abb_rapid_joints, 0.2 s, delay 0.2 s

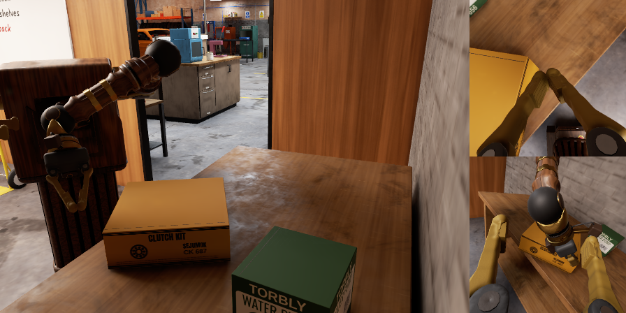R joints 138 38 21 113 54 -57 39, 429 -86 281, -1 100 -7, 100 1 7, 100. L joints 111 12 62 101 59 71 108, 565 37 134, 69 10 -72, 14 -99 0, 0. Torso joints 442. Camera 1324 119 478, -89 32 -34, 35 94 -2
T_ROB_R: MoveAbsJ [137.9,38.4,21.3,112.6,54.3,-57.2,38.6], vmax, fine, tool0;
T_ROB_R: g_MoveTo 100.0;
T_ROB_L: MoveAbsJ [111.1,11.6,61.9,100.9,59.2,70.9,107.9], vmax, fine, tool0;
T_ROB_L: g_MoveTo 0.0;
Set_torso [441.8];

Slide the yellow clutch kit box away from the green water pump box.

T_ROB_L: MoveAbsJ [105.5,10.6,58.4,99.2,52.9,68.9,111.9], vmax, fine, tool0;
T_ROB_L: g_MoveTo 0.4;
